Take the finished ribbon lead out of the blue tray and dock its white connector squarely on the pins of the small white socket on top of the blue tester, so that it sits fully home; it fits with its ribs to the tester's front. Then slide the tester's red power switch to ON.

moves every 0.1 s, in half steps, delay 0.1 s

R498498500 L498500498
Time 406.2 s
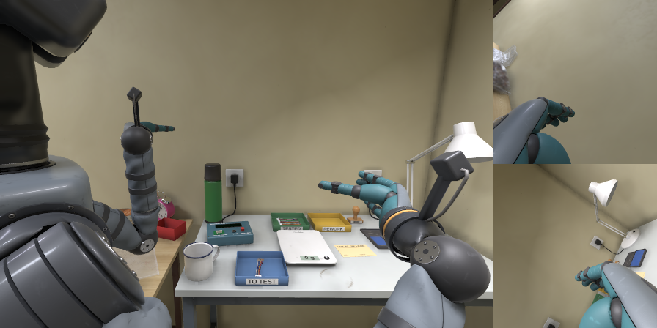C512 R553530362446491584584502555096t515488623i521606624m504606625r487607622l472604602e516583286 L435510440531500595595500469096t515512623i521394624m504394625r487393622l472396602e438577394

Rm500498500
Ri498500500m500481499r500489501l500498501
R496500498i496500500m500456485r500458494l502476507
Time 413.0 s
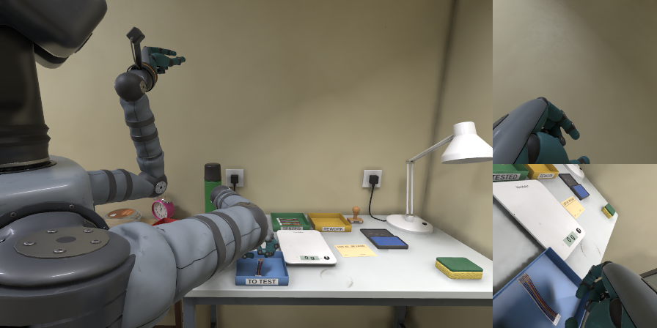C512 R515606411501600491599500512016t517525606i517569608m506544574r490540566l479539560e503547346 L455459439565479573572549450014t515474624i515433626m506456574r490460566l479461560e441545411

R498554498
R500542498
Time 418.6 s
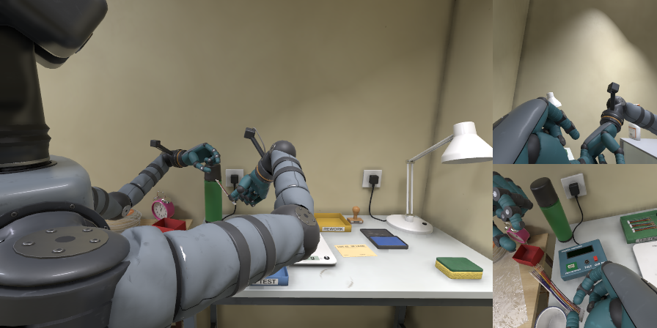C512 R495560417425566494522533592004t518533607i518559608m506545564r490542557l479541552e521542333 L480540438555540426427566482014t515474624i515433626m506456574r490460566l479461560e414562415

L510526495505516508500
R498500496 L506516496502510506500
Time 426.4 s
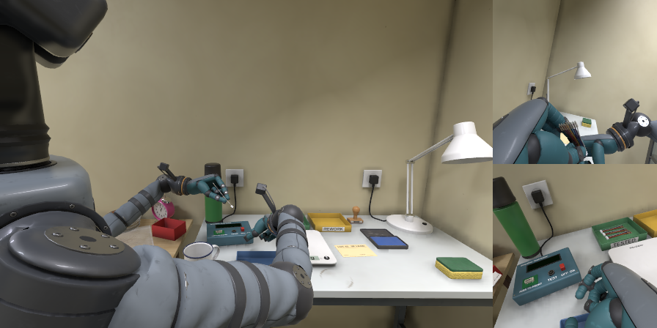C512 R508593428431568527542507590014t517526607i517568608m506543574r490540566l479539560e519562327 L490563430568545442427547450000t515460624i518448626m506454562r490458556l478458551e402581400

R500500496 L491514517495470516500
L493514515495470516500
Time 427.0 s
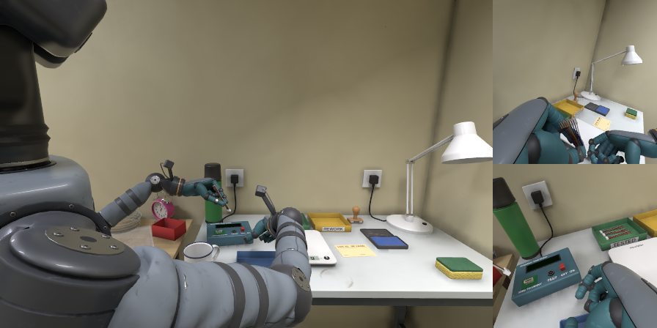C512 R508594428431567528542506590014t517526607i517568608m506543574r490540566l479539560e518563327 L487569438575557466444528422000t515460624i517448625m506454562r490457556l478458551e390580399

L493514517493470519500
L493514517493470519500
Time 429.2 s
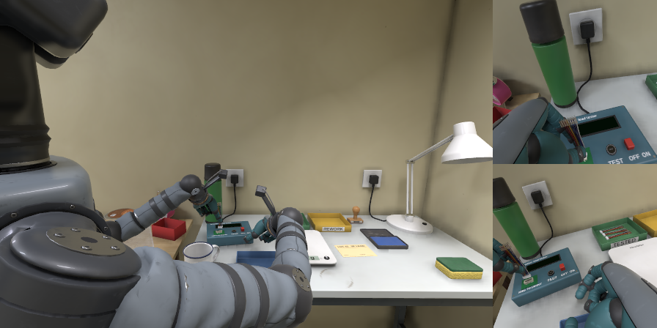C512 R508594428431567528542506590014t517526607i517568608m506543574r490540566l479539560e518563327 L482593458543589514529501404000t515460624i517448625m506454562r490457556l478458551e412580402

L500498498
hold
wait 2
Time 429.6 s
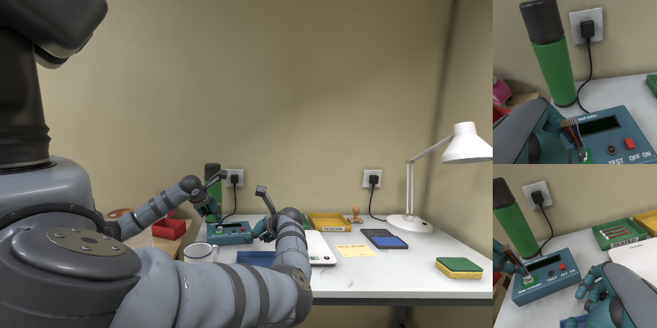C512 R508594428431567528542506590014t517526607i517568608m506543574r490540566l479539560e518563327 L482593458543589514528501404000t515460624i517448625m506454562r490457556l478458551e412580402

hold
L500496498
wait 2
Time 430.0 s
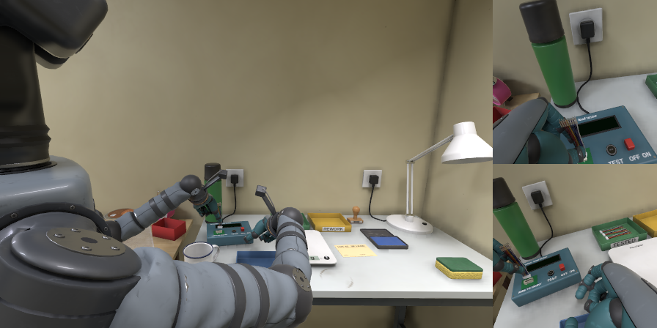C512 R508594428431567528542506590014t517526607i517568608m506543574r490540566l479539560e518563327 L482593458543589514528501404000t515460624i517448625m506454562r490457556l478458551e412580402

hold
L498502496500498498500
L496504496502498494500
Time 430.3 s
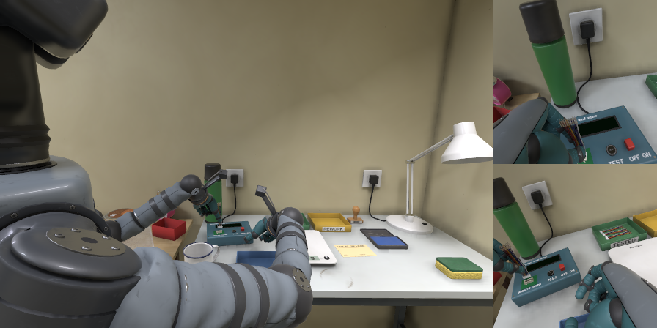C512 R508594428431567528542506590014t517526607i517568608m506543574r490540566l479539560e518563327 L482593458543589514529501404000t515460624i517448625m506454562r490457556l478458551e412580402

L494508498503496492500
L490510499503496490500
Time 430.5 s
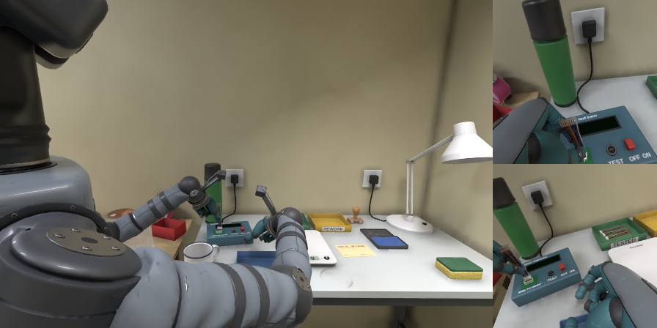C512 R508594428431567528542506590014t517526607i517568608m506543574r490540566l479539560e518563327 L481594458546588515530501405000t515460624i517448625m506454562r490457556l478458551e411581401

L492508497503496492500
L494504496504498494500
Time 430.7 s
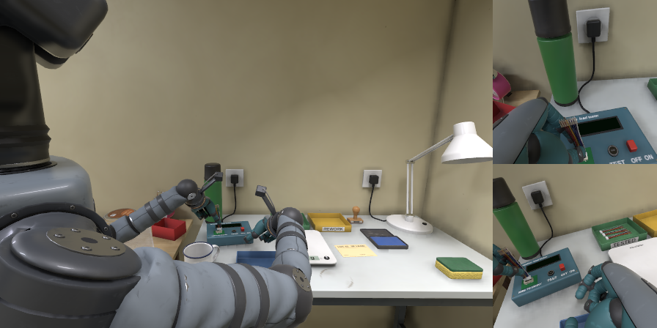C512 R508594428431567528542506590014t517526607i517568608m506543574r490540566l479539560e518563327 L480595458548586516531500405000t515460624i517448625m506454562r490457556l478458551e410582400

L498502498
L500500498
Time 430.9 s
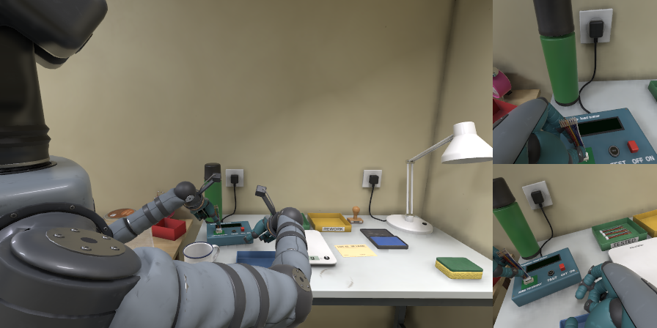C512 R508594428431567528542506590014t517526607i517568608m506543574r490540566l479539560e518563327 L480595458550585518532501405000t515460624i517448625m506454562r490457556l478458551e408583399

hold
hold
L500506496500498500500
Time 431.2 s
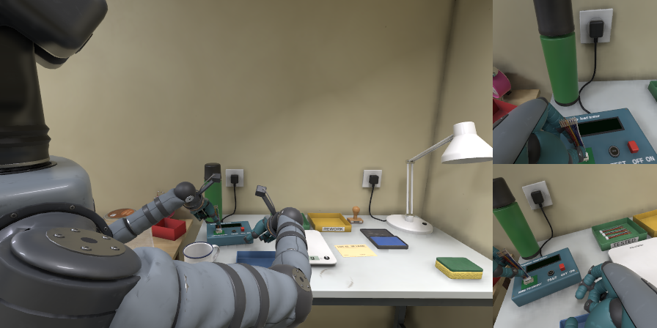C512 R508594428431567528542506590014t517526607i517568608m506543574r490540566l479539560e518563327 L480595458550585518532501405000t515460624i517448625m506454562r490457556l478458551e408583399

L500512496
L500512498
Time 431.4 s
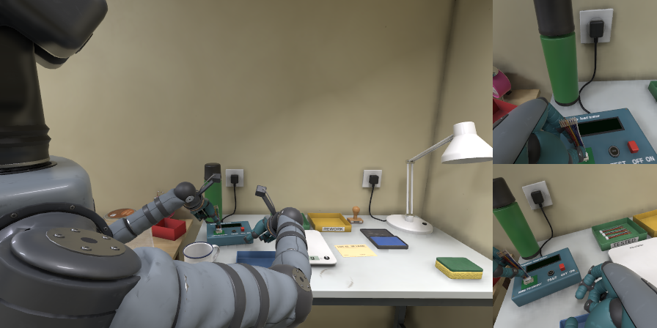C512 R508594428431567528542506590014t517526607i517568608m506543574r490540566l479539560e518563327 L480596458550585518532501405000t515460624i517448625m506454562r490457556l478458551e408584398

L500506498
L500504498
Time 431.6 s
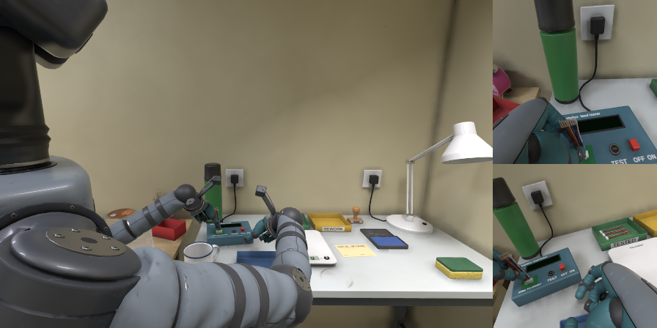C512 R508594428431567528542506590014t517526607i517568608m506543574r490540566l479539560e518563327 L480597458550585518533501405000t515460624i517448625m506454562r490457556l478458551e408584398

hold
L500504498
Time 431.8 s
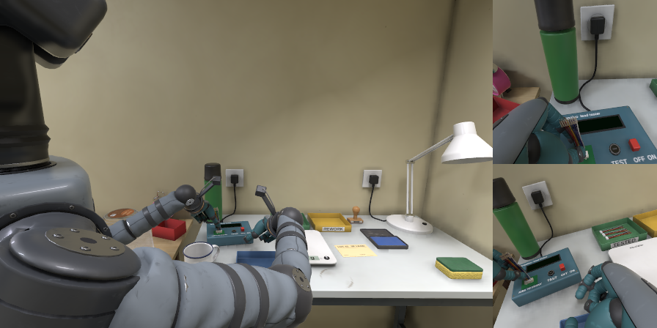C512 R508594428431567528542506590014t517526607i517568608m506543574r490540566l479539560e518563327 L480597458550585518532501405000t515460624i517448625m506454562r490457556l478458551e408584398

hold
L500504496
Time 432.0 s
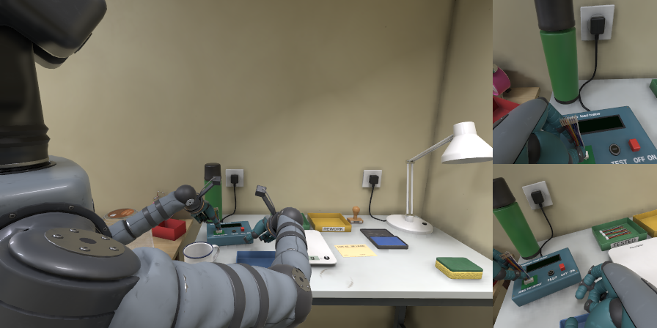C512 R508594428431567528542506590014t517526607i517568608m506543574r490540566l479539560e518563327 L480598459550585518533501405000t515460624i517448625m506454562r490457556l478458551e408584398

hold
Lt502494498i501506498
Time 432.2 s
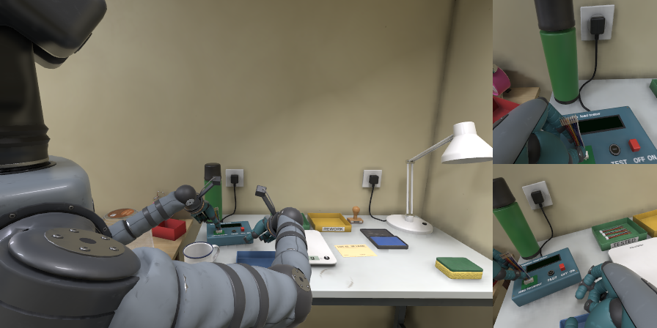C512 R508594428431567528542506590014t517526607i517568608m506543574r490540566l479539560e518563327 L480598459550585518533501405000t515460624i517448625m506454562r490457556l478458551e408584398

Lt500498499i500502499
Lt500501500i500499500
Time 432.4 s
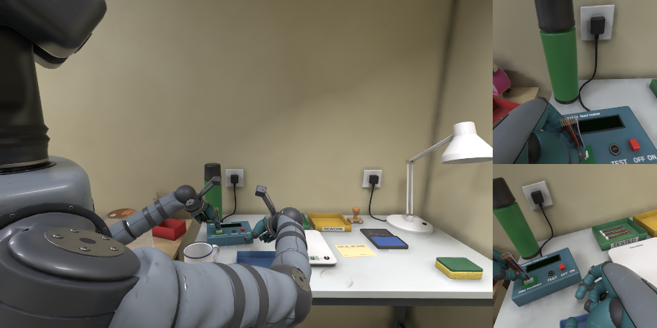C512 R508594428431567528542506590014t517526607i517568608m506543574r490540566l479539560e518563327 L480598458550585518533501405000t515460624i517448625m506454562r490457556l478458551e408584398

Lt500501500i500499500
Lt500502500i500498500
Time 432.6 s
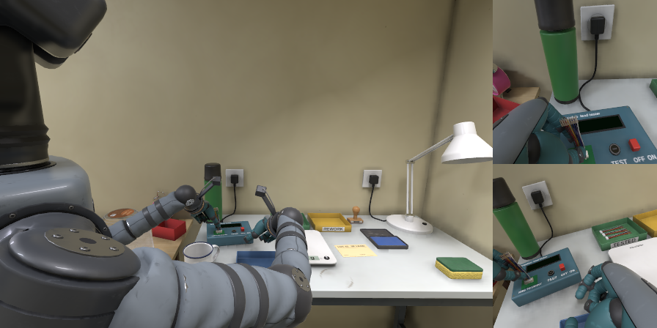C512 R508594428431567528542506590014t517526607i517568608m506543574r490540566l479539560e518563327 L480598458550585518533501405000t515461624i516447626m506454562r490457556l478458551e408584398

Lt500502500i500498500
Lt500506500i499493500m500500502r500501501l500501501
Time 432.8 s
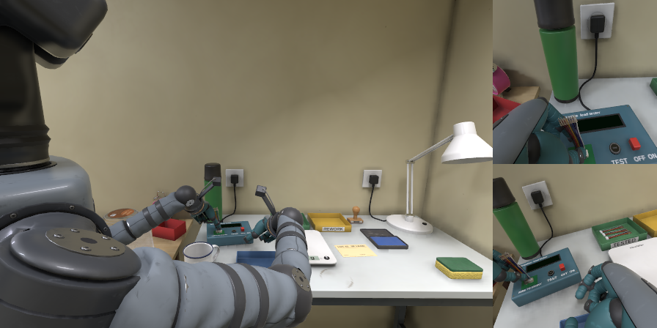C512 R508594428431567528542506590014t517526607i517568608m506543574r490540566l479539560e518563327 L480598458550585518532501405000t515462624i516446625m506454562r490457556l478458551e408584398

Lt500511500i498488500m500503504r500500503
Lt500512500i499487500m500501504r500501504l501502505
